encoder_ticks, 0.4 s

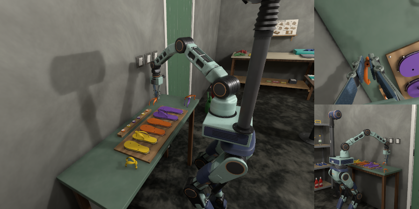R joints 26 52 1 71 0 56 75, 593 -265 60, 1 0 -100, -98 18 -1, 14. Torso joints 346. Base. Camera -40 858 612, 44 -78 -44, -88 -47 -6
2342,2642,2058,2852,2043,2689,2902,14,346,0,0,2048

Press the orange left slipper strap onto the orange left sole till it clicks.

2295,2520,2111,3024,2000,2649,2764,0,346,0,0,2048
